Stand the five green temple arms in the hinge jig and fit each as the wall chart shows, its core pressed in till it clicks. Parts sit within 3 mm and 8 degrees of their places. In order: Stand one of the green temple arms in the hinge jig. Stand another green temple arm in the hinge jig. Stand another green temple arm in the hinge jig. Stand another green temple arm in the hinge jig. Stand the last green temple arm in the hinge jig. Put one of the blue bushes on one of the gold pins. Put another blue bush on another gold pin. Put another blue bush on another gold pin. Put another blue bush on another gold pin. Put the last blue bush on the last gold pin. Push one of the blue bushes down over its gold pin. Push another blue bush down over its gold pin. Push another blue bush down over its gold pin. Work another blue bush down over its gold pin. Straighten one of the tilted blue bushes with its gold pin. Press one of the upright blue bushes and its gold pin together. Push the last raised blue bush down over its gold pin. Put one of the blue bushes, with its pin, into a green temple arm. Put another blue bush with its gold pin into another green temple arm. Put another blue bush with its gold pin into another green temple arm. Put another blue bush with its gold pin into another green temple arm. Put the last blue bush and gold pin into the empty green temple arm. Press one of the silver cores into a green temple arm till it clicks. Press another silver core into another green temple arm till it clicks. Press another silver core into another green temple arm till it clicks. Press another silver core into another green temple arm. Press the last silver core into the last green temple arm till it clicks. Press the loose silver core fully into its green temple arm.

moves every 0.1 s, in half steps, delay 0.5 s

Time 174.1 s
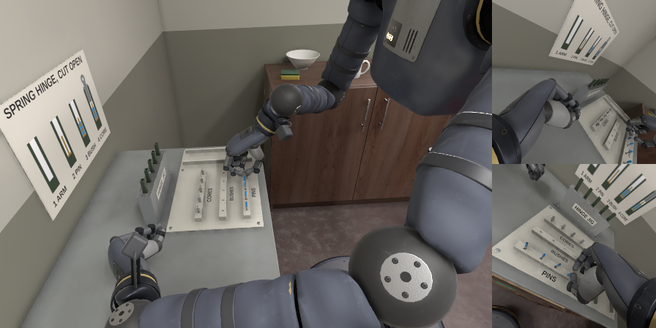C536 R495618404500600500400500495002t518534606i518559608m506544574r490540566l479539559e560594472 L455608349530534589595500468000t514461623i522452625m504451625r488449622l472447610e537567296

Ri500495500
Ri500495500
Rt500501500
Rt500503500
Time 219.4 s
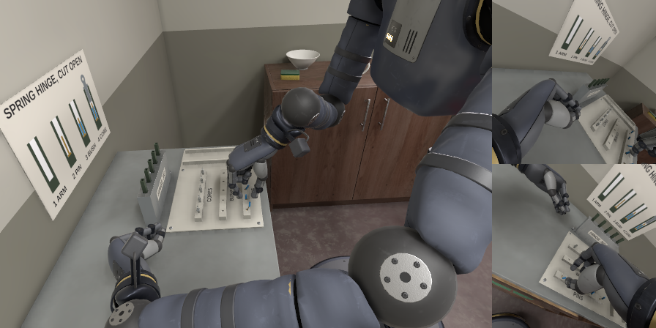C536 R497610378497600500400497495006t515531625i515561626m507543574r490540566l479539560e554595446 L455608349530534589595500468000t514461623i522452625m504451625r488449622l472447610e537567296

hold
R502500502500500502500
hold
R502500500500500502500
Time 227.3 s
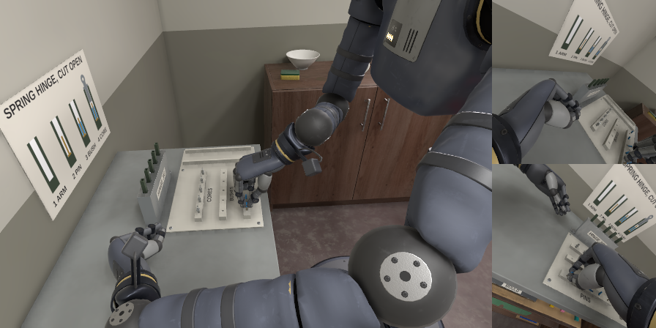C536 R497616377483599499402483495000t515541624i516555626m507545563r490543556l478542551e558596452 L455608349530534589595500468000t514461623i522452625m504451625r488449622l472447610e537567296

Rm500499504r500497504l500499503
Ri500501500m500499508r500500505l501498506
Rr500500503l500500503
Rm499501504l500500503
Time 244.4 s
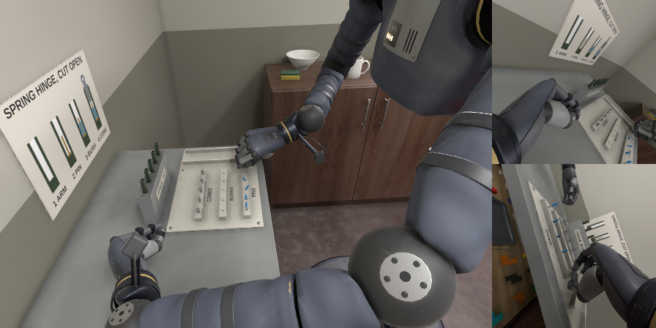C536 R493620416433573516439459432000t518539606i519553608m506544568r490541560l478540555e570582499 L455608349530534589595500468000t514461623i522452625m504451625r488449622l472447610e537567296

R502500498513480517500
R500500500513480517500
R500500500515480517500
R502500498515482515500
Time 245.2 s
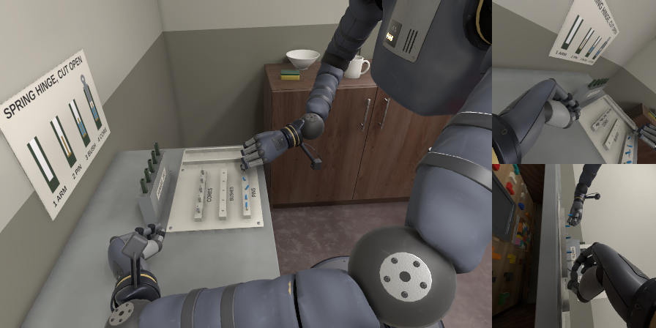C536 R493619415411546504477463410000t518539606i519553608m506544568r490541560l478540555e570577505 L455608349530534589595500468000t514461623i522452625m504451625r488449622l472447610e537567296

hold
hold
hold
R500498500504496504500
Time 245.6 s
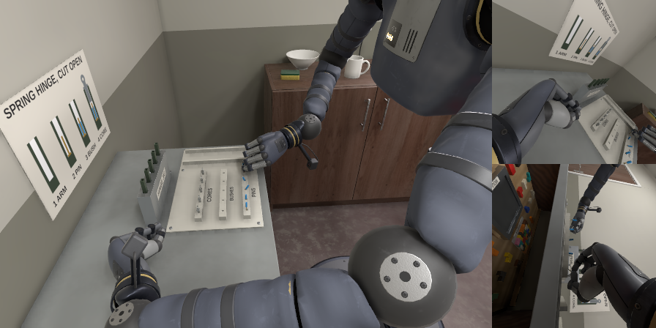C536 R493619415409541501484467407000t518539606i519553608m506544568r490541560l478540555e569576506 L455608349530534589595500468000t514461623i522452625m504451625r488449622l472447610e537567296

R502498500508492508500
R502500500513486509500
R500500498517482511500
R500500498521482511500
R500500498521482509500
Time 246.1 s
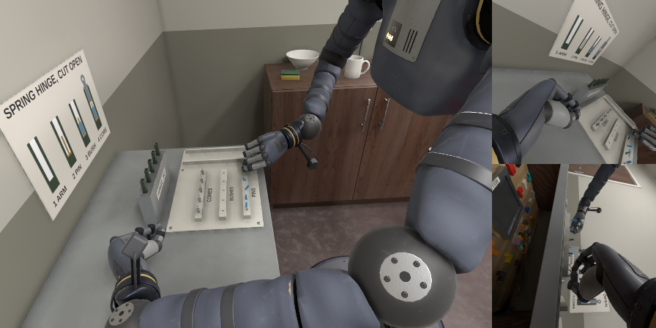C536 R493619415409541501484467407000t518539606i519553608m506544568r490541560l478540555e569576507 L455608349530534589595500468000t514461623i522452625m504451625r488449622l472447610e537567296

R502498496523484509500e481486511
R502498496525486509500
R502500496526486507500
R502500496526488505500
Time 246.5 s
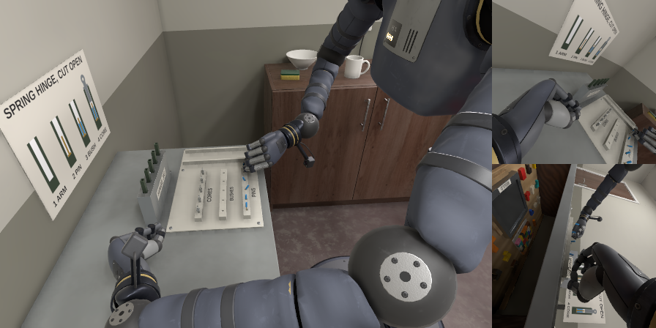C536 R493618414406533494499479402000t518539606i519553608m506544568r490541560l478540555e566573509 L455608349530534589595500468000t514461623i522452625m504451625r488449622l472447610e537567296

R500500496526492505500
R500500494526494503500
R500500496522496503500
R500500498518496501500
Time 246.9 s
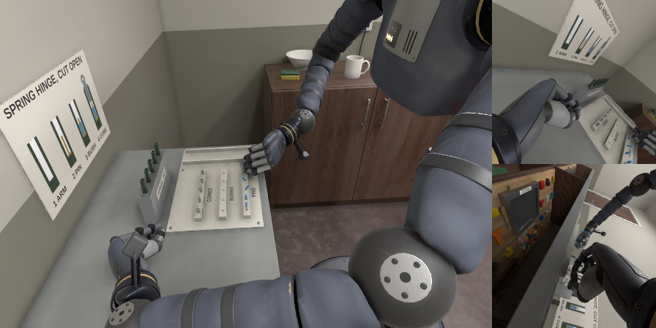C536 R493618413405529489510495401000t518539606i519553608m506544568r490541560l478540555e562571511 L455608349530534589595500468000t514461623i522452625m504451625r488449622l472447610e537567296

R500502498
R500502500502500500500
Li500498500
hold
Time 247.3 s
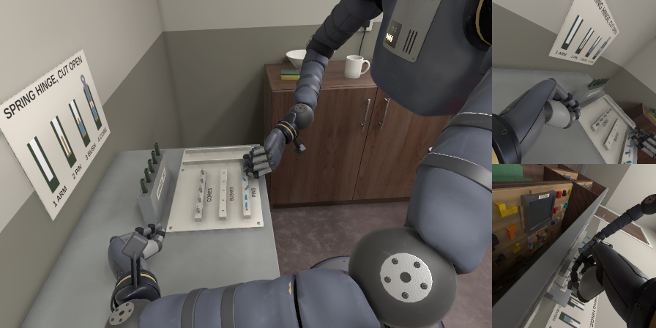C536 R493618412405529489516515402000t518539606i519553608m506544568r490541560l478540555e556568511 L455608349530534589595500468000t514461623i522452625m504451625r488449622l472447610e537567296

hold
hold
hold
hold
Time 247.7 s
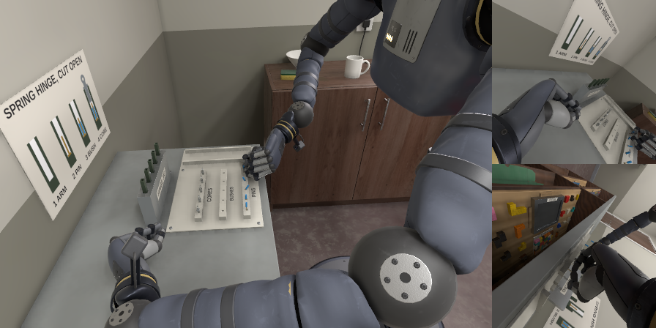C536 R493618412405529490517521404000t518539606i519553608m506544568r490541560l478540555e554567511 L455608349530534589595500468000t514461623i522452625m504451625r488449622l472447610e537567296

hold
hold
hold
R500500500496500500500
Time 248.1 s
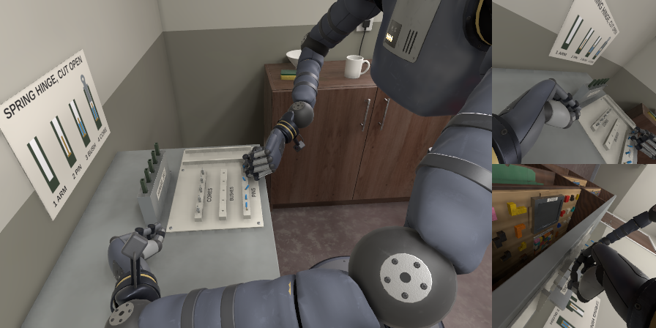C536 R493618412405529490517521404000t518539606i519553608m506544568r490541560l478540555e554567511 L455608349530534589595500468000t514461623i521452625m504451625r488449622l472447610e537567296

R500500500490500503500
R500500500486500505500t501503499
R500500500484500503500
R500500500482500503500r500500499
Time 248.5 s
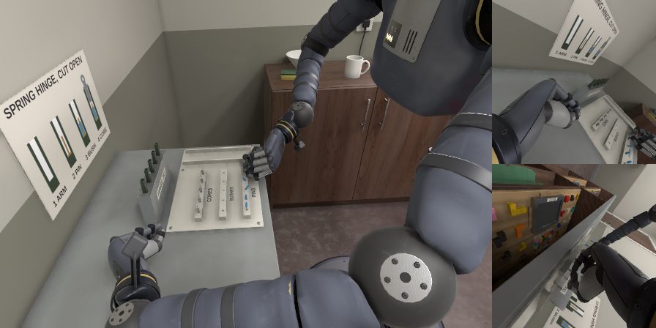C536 R493618412405529490517521404000t518539606i519553608m506544568r490541560l478540555e554567511 L455608349530534589595500468000t514461623i521452625m504451625r488449622l472447610e537567296

R500502502482500505500l501500499
R500502502482500505500
R502500500484500503500
R502500500488500503500
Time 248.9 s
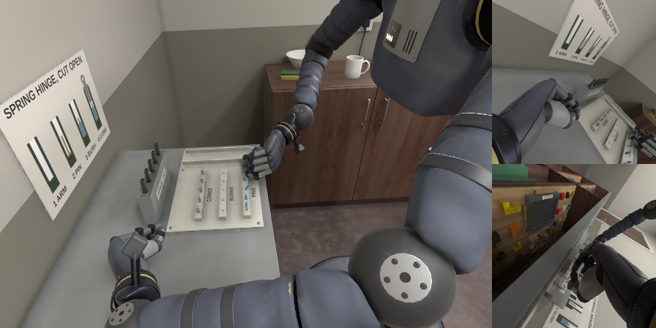C536 R493618412404526487516510402000t518539606i519553608m506544568r490541560l478540555e559570511 L455608349530534589595500468000t514461623i521452625m504451625r488449622l472447610e537567296

R500500500490500503500
hold
R500500500498500500500
hold
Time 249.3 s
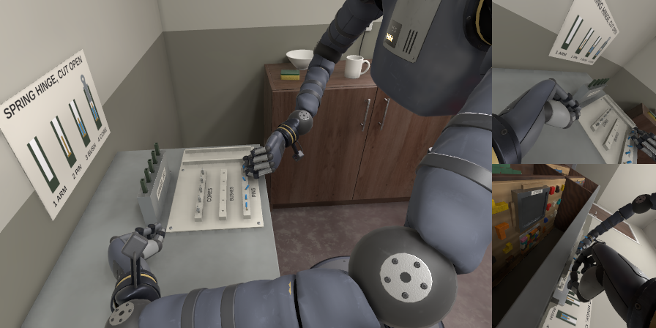C536 R493618412404522484516500401000t518539606i519553608m506544568r490541560l479540554e565572510 L455608349530534589595500468000t514461623i521452625m504451625r488449622l472447610e537567296

hold
hold
Rt501505497i500496497m500500499
Ri500495497m500500497r500501498l500501499
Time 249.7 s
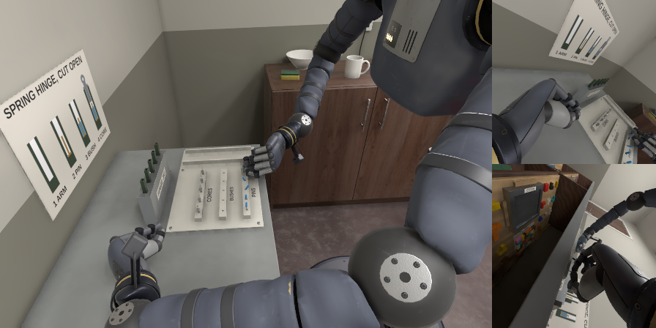C536 R493618412404520483516495401000t518539606i519553608m506544568r490541560l479540554e564572510 L455608349530534589595500468000t514461623i521452625m504451625r488449622l472447610e537567296

R500500500492500502500t501506497i501495497l500501498
R500500500484500503500m500500497r499501498
R500500500476500503500m500501498r499501498l500501498
R500502500472500506500
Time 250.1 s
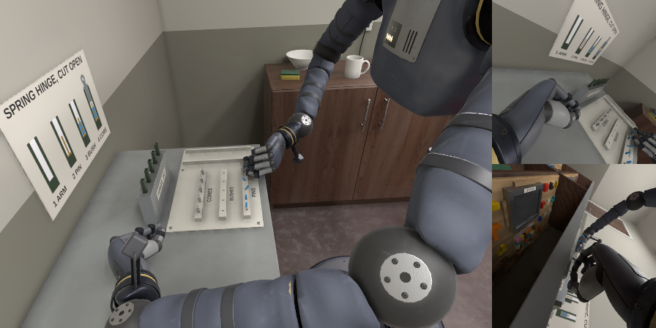C536 R493618412404520483516495401000t518539606i519553608m506544567r490541560l479540554e564572510 L455608349530534589595500468000t514461623i521452625m504451625r488449622l472447610e537567296

R500502498476500505500
R500500498484500503500i501494497
Ri501495497
R500500498498500500500
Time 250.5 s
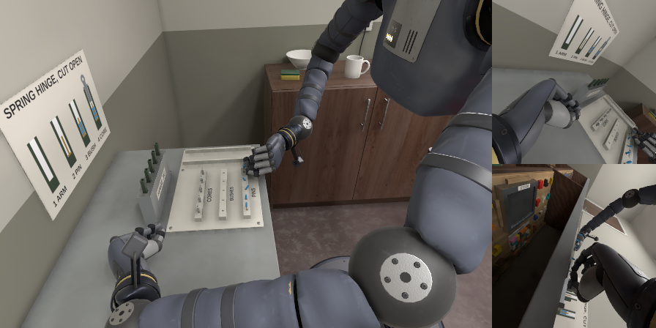C536 R493618412403516481516485403000t518539606i519553608m507545564r490543557l478542552e562572509 L455608349530534589595500468000t514461623i521452625m504451625r488449622l472447610e537567296

hold
hold
hold
R500500500504500502500
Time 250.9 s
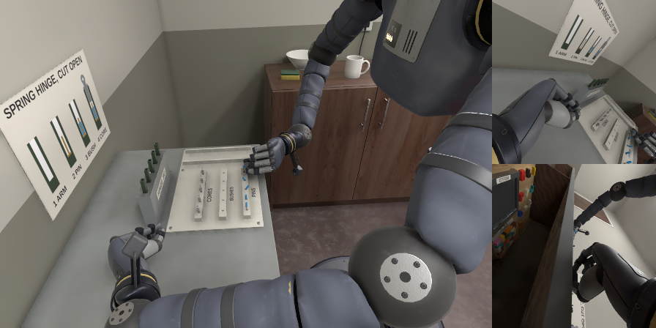C536 R493618412403511479517473405000t518539606i519553608m507545563r490543556l478542551e560573508 L455608349530534589595500468000t514461623i521452625m504451625r488449622l472447610e537567296

R500500500510500501500
R500500500514500501500
R500500500514500499500
R500500500512500499500
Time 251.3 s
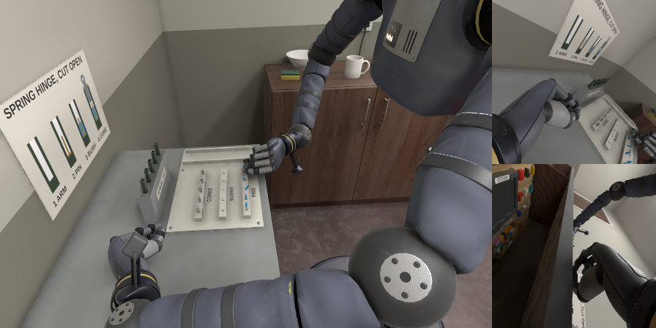C536 R493618412403511479517473405000t518539606i519553608m507545563r490543556l478542551e560573508 L455608349530534589595500468000t514461623i521452625m504451625r488449622l472447610e537567296

R500500500508500502500
hold
hold
hold
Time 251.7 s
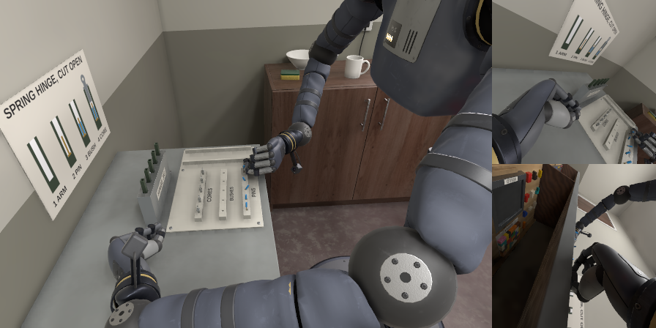C536 R493618412403513480517482403000t518539606i519553608m507545563r490543556l478542551e561573509 L455608349530534589595500468000t514461623i521452625m504451625r488449622l472447610e537567296

hold
Li501497500
hold
hold
R500500500506500500500
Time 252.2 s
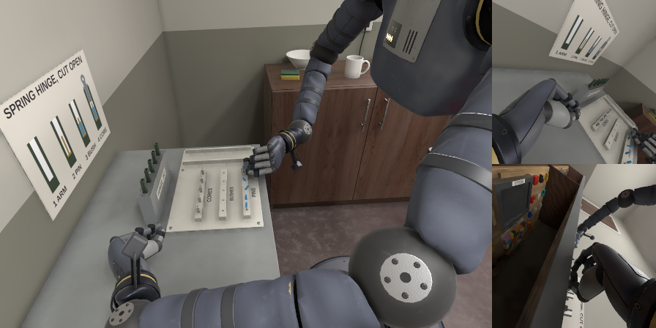C536 R493618412403513481517485403000t518539606i519553608m507545563r490543556l478542551e561572509 L455608349530534589595500468000t514461623i521452625m504451625r488449622l472447610e537567296

R500500500510500499500
R500500502512500499500
R500500502512500501500
R500500500510500501500
R500500500506500500500
Li500498500
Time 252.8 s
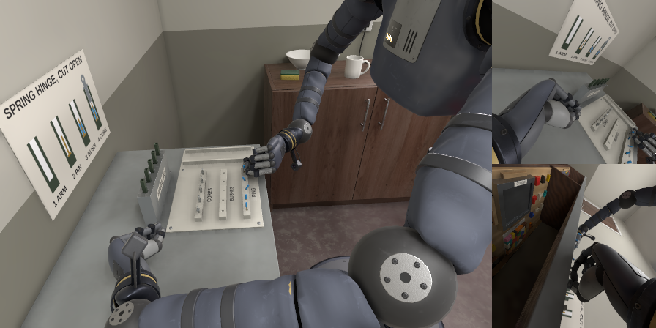C536 R493618412403514481517489402000t518539606i519553608m507545563r490543556l478542551e562572509 L455608349530534589595500468000t514461623i522452625m504451625r488449622l472447610e537567296

hold
hold
hold
hold
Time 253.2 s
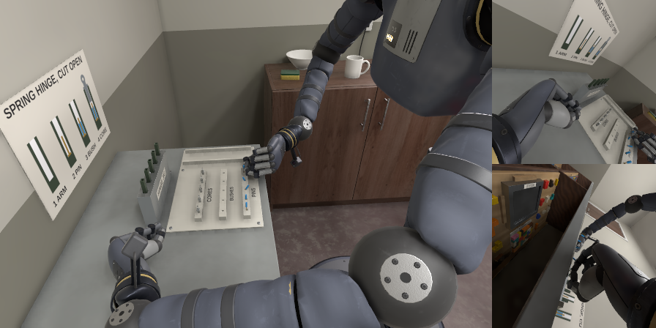C536 R493618412403515482517496402000t518539606i519553608m507545563r490543556l478542551e564573509 L455608349530534589595500468000t514461623i522452625m504451625r488449622l472447610e537567296

R500500500t500503499i500497499
Rt500499500i500499500
Rt500498500i500502500
Rt500497500i500503500
Rt500496500i499506500m500500501
Rt500496500i499506500m500499505r500498504l500500503
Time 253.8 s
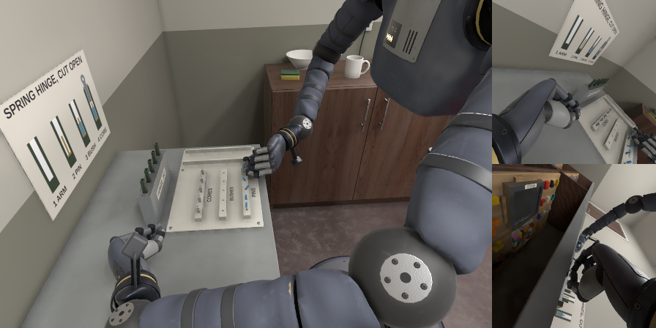C536 R493618412403515482517496402000t518539606i519553608m507545563r490543556l478542551e564572509 L455608349530534589595500468000t514461623i522452625m504451625r488449622l472447610e537567296

Rm500498507r500499504l501498505
Rm500499507r501497504l501497504
Ri500501500m500500505r500499505l501498504
Rm500500503r500499505l500499504
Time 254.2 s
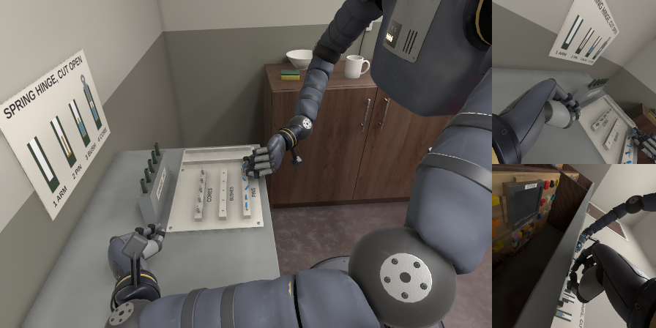C536 R493618412403515482517496402001t518535606i518558608m507545564r490543556l478542551e564573509 L455608349530534589595500468000t514461623i522452625m504451625r488449622l472447610e537567296

Rm500500502r500501503l500500503
Rm500500502r500500502
R504500500
R506498500
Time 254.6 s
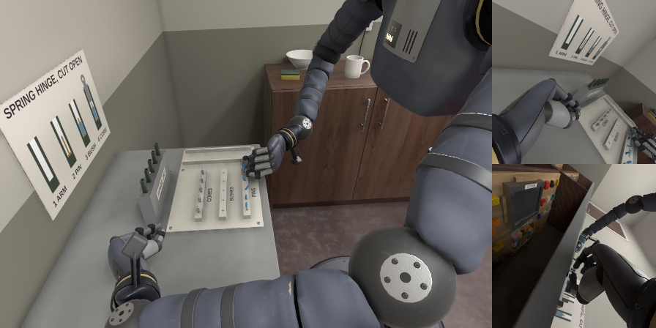C536 R493618412403515482517496402004t518534606i518561608m507544572r490540562l479539556e564573509 L455608349530534589595500468000t514461623i522452625m504451625r488449622l472447610e537567296

R510496501
R514496501500502500500
R518492501498504498500
R518486499494510494500
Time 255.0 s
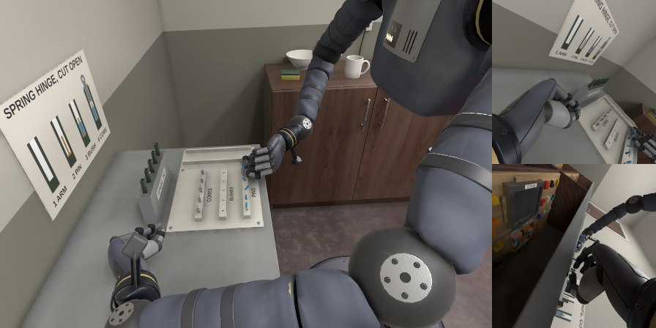C536 R493618412403515482517496402004t518533606i518561608m507543574r490540566l479539559e564573509 L455608349530534589595500468000t514461623i522452625m504451625r488449622l472447610e537567296

R516478499488516493500
R514472497481522489500
R512472497479526487500e543520482
R510472495479528485500
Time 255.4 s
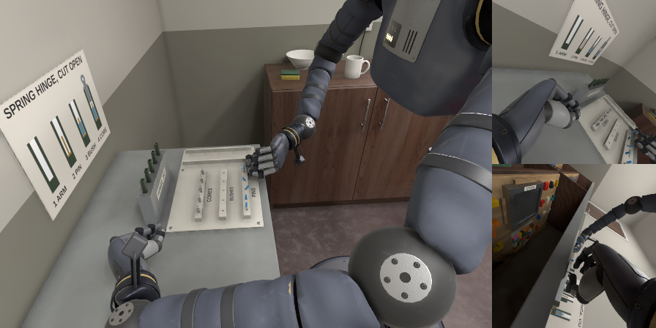C536 R496617412403515484516495401004t518533606i518561608m507543574r490540566l479539559e566572510 L455608349530534589595500468000t514461623i522452625m504451625r488449622l472447610e537567296

R508476498479528485500
R504484498479526485500
R500490498479526487500
R498494498479526487500
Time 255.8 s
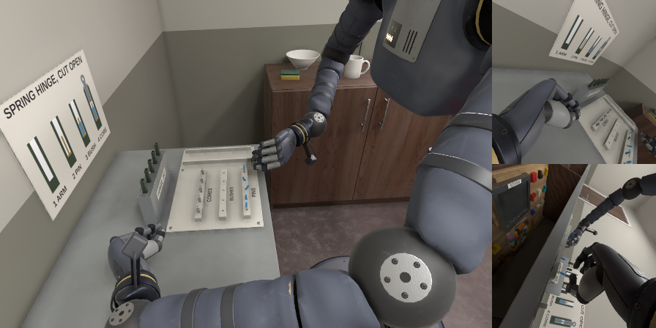C536 R499612413403522497499482402004t518533606i518561608m507543574r490540566l479539559e574575508 L455608349530534589595500468000t514461623i522452625m504451625r488449622l472447610e537567296

R496496498479528485500
R496496498479528485500
R496496498479526485500
R496496498479526485500
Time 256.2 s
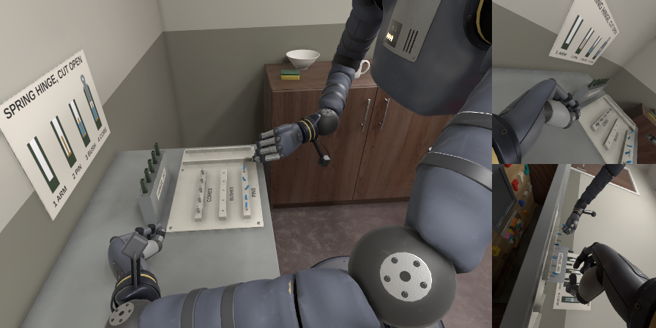C536 R500609413407534512477468408004t518533606i518561608m507543574r490540566l479539559e581580502 L455608349530534589595500468000t514461623i522452625m504451625r488449622l472447610e537567296

R496496498479528485500
R496496500479528485500
R496496500481526485500e510520455
R494496498481526487500
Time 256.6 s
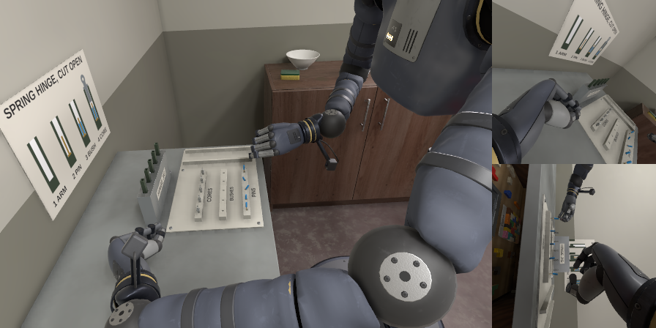C536 R500608413415547524455458421004t518533606i518561608m507543574r490540566l479539559e585586494 L455608349530534589595500468000t514461623i522452625m504451625r488449622l472447610e537567296

R494496500479528487500
R496498500479528485500
R496496500479526485500
R494496500479526485500
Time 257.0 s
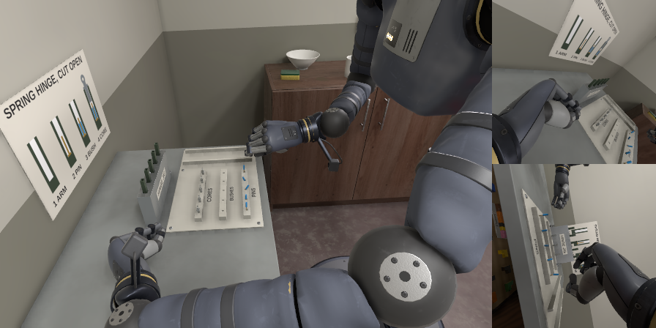C536 R499608413427561532435454440004t518533606i518561608m507543574r490540566l479539559e589591484 L455608349530534589595500468000t514461623i522452625m504451625r488449622l472447610e537567296

R494496502479528485500e501512450
R494496502479528485500e482510463
R494498502479526487500e463510478
R494500502479526485500e453508485
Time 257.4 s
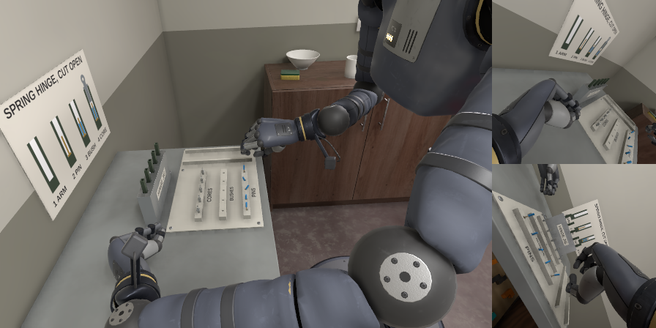C536 R499608413442573535420454462004t518533606i518561608m507543574r490540566l479539559e592594472 L455608349530534589595500468000t514461623i522452625m504451625r488449622l472447610e537567296

R492502502479526485500e449506487
R492504500479526485500e447504489
R494506500479528485500e459504480
R492506502481528485500
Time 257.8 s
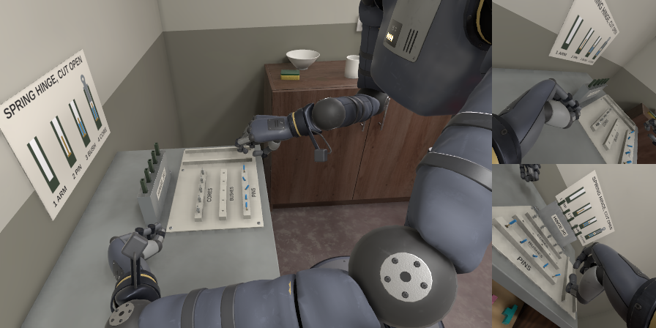C536 R498608413457585532410459487004t518533606i518561608m507543574r490540566l479539559e588597464 L455608349530534589595500468000t514461623i522452625m504451625r488449622l472447610e537567296

R492506502481526485500
R494506502479526485500
R492506502479526485500
R492508502479528485500
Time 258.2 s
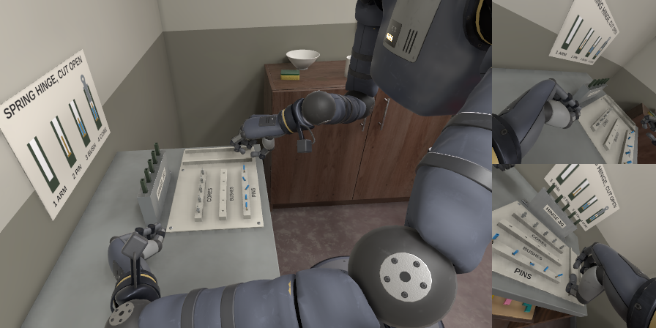C536 R497609413474593525405470513004t518533606i518561608m507543574r490540566l479539559e578598461 L455608349530534589595500468000t514461623i522452625m504451625r488449622l472447610e537567296

R494508502481526487500
R494508502483522489500e487500479
R496510502487516491500t499504500i500495500e484500495
R498512502492510494500
